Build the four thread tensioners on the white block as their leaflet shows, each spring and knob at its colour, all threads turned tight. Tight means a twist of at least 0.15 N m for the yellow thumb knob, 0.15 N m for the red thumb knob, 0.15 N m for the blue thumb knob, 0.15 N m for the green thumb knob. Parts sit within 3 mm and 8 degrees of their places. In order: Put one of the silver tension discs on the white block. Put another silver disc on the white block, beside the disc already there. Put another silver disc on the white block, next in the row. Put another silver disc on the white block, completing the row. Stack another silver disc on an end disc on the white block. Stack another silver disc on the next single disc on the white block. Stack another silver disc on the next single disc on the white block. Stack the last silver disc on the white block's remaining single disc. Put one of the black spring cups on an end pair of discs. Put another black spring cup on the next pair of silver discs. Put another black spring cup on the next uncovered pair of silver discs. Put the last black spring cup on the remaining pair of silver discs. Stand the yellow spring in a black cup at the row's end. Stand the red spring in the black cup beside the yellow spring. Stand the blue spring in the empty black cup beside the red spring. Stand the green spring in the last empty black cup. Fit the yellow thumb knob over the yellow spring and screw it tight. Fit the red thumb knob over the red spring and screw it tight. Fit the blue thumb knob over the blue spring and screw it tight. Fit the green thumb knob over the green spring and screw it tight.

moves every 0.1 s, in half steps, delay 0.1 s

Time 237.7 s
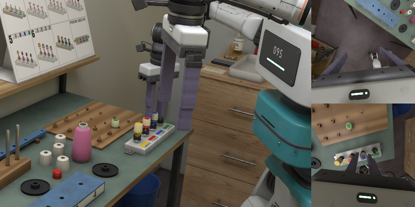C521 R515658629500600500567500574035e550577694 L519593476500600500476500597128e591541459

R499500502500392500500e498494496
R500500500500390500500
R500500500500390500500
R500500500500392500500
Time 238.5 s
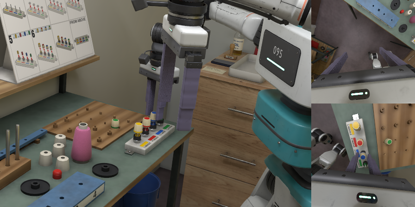C521 R515658629500600500424500565035e550577694 L519593476500600500476500597128e591541459

hold
R500500500500500500465
hold
hold
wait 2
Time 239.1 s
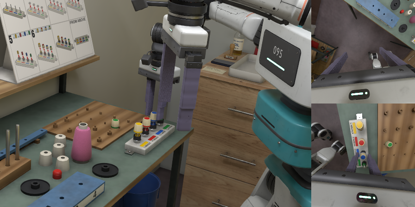C521 R515658629500600500423500563035e550577694 L519593476500600500476500597128e591541459

hold
R500500500500508500500
R500500500500546500500
R500500500500586500500
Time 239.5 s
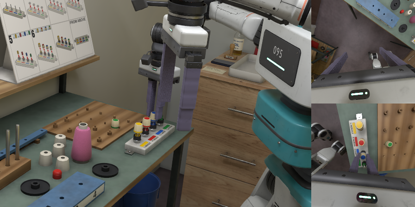C521 R515658629500600500424500565024e550577694 L519593476500600500476500597128e591541459

R500500500500606500500e502494501
R500500500500610500500
R500500500500608500500
R500500500500608500500
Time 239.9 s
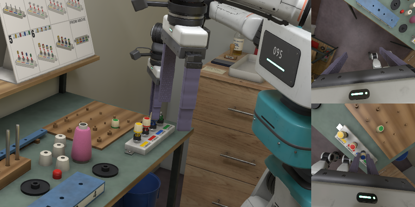C521 R515658629500600500497500600024e550577694 L519593476500600500476500597128e591541460

R500500500500610500500
R500500500500610500500e500496500
R500500500500608500500
R498500499500608500500
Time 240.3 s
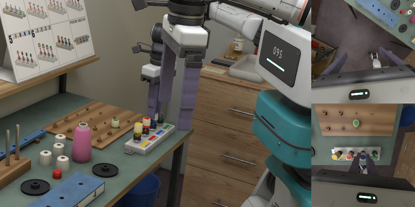C521 R515658629500600500564500577024e550577694 L519593476500600500476500597128e591541460

R498500499500610500500
R498500499500610500500e498496499
R498500499500608500500
R498500499500608500500
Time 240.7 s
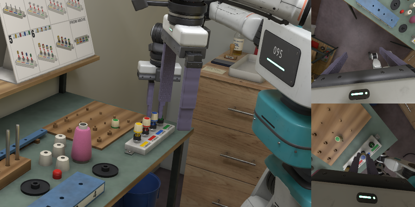C521 R515658629500600500600500506024e550577694 L519593476500600500476500597128e591541459

R498500499500610500500
R498500499499610502500e500496497
R498500499499610502500
R498500499500608500500
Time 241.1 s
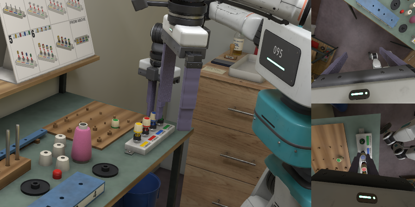C521 R515658629500600500572500431024e550577694 L519593476500600500476500597128e591541459

R498500499500608500500
R498500499500610500500
R498500499502610501500e498496499
R497500500502608501500
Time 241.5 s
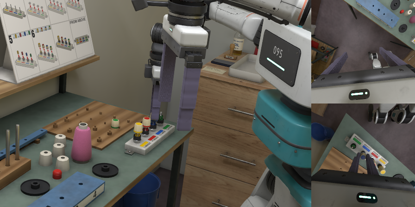C521 R515658629501600500499500400024e550578694 L519593476500600500476500597128e591541459

R497500500502608501500
R497500500500610500500
R497500500500610500500e500496500
R497500500502610501500
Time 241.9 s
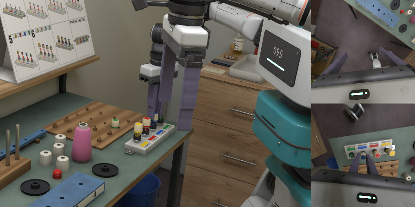C521 R515658629500600500426500433024e550578694 L519593476500600500476500597128e591541459

R497500500502608501500
R497500500500600500500
R499500502500564500500
R499500502500524500500
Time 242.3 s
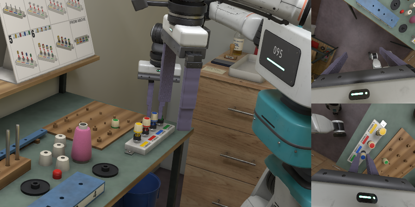C521 R515658629500600500400500506024e550578694 L519593476500600500476500597128e591541459

hold
hold
R499500502500500500511
hold
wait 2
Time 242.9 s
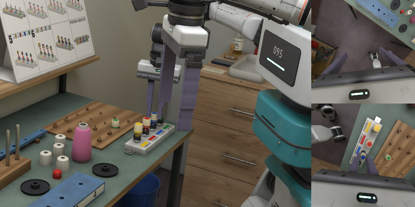C521 R515658629500600500401500517024e550578694 L519593476500600500476500597128e591541459

R500500500500492500500
R501500498500454500500e500494500
R501502498500414500500
R500500500500396500500
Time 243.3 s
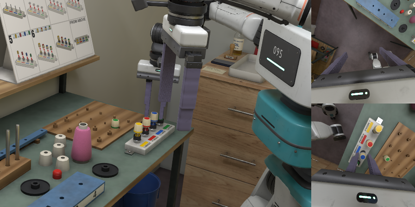C521 R515659629500600500400500494035e550577694 L519593476500600500476500597128e591541459

R500500500500392500500
R500500500500392500500e500496500
R500500500500392500500
R500500500500392500500
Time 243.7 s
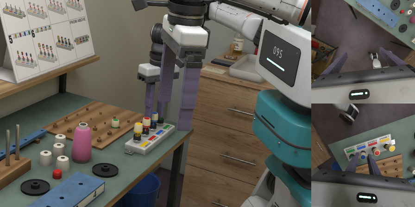C521 R515659629500600500428500430035e550578694 L519593476500600500476500597128e591541459

R500500500500392500500
R500500500500392500500e500496500
R500500500500392500500
R500500500500392500500
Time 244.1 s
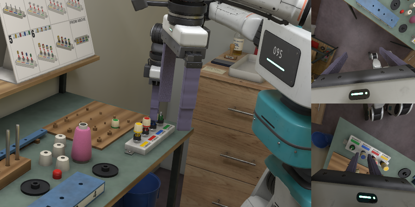C521 R515659629500600500502500400035e550577694 L519593476500600500476500597128e591541459

R500500500500392500500
R500500500500392500500e500496500
R500500500500392500500
R500500500498392499500
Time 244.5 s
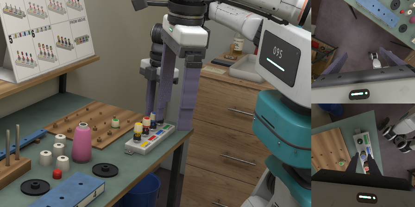C521 R515659629500600500574500433035e550577694 L519593476500600500476500597128e591541459

R500500500498392499500
R500500500500392500500e500498500
R500500500500400500500
R500500500500438500500
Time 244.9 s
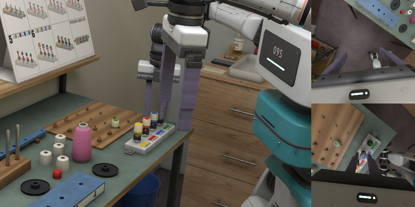C521 R515659629500600500600500508035e550578694 L519593476500600500476500597128e591541459

R500500500500478500500
R500500500
R500500500500502500465
hold
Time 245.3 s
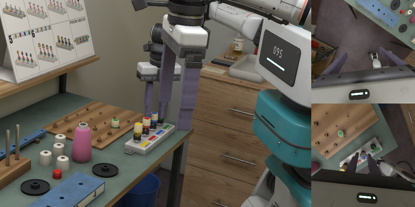C521 R515659629500600500593500536035e550578694 L519593476500600500476500597128e591541459

R500500500500500500500
hold
hold
hold
R497500500500508500500
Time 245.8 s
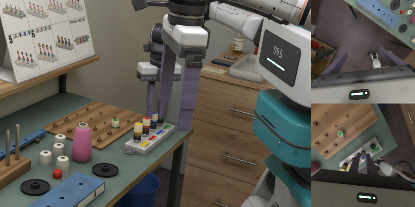C521 R515659629500600500594500535024e550578694 L519593476500600500476500597128e591541459

R497500500500546500500
R498500499500586500500e500496500
R498500499500604500500
R498500499500608500500
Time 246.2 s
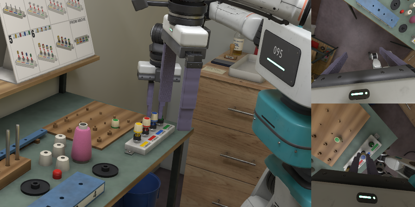C521 R515659629500600500600500503024e550577694 L519593476500600500476500597128e591541459

R500500500500610500500
R500500500500610500500e502498501
R500500500500608500500
R498500499502608501500
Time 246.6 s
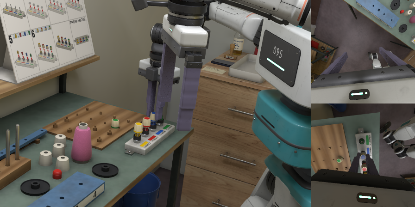C521 R515659629500600500563500422024e550578694 L519593476500600500476500597128e591541459

R498500499502608501500e497498498
R500500500500608500500
R500500500500608500500
R500500500500608500500e498496496
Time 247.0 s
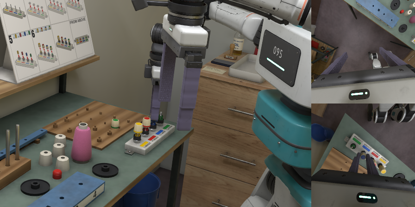C521 R515659629500600500497500400024e550578694 L519593476500600500476500597128e591541459

R498500499500608500500
R498500499500610500500
R498500499500610500500
R498500499500610500500
